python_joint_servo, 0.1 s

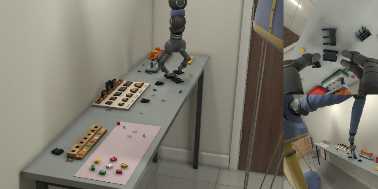R joints -13 99 -44 105 -33 -16 85, 346 -819 49, 3 -21 -98, 96 26 -3, 58, tips 0 -41 166, 15 39 167, -15 40 167. Torso joints 881. Base. Camera 648 1337 722, -6 -93 -35, -100 6 1
arm.servo_j([-0.219, 1.722, -0.770, 1.830, -0.581, -0.287, 1.478])
arm.gripper.move(0.058)
arm.move_thumb(0.000, -0.041, 0.166)
arm.move_index(0.015, 0.039, 0.167)
arm.move_middle(-0.015, 0.040, 0.167)
torso.move(0.881)
base.move(0.000, 0.000, 0.000)

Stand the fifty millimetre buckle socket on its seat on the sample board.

arm.servo_j([-0.223, 1.691, -0.767, 1.807, -0.578, -0.296, 1.449])
arm.move_thumb(0.000, -0.040, 0.166)
